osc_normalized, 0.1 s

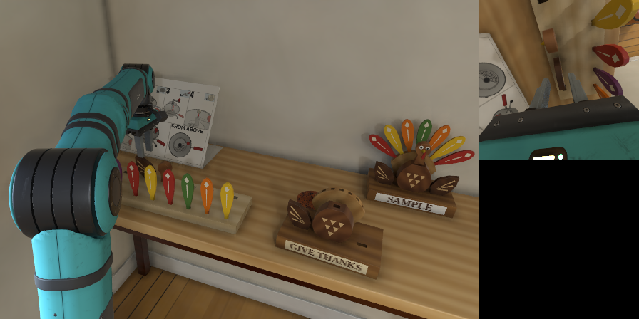R 681 411 128, 0 0 -100, -99 -15 0, 36. Camera -8 -260 606, 79 39 -48, 46 -89 4

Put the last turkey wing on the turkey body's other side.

[0.000, 0.000, 0.000, 0.000, 0.000, 0.000, 0.34]
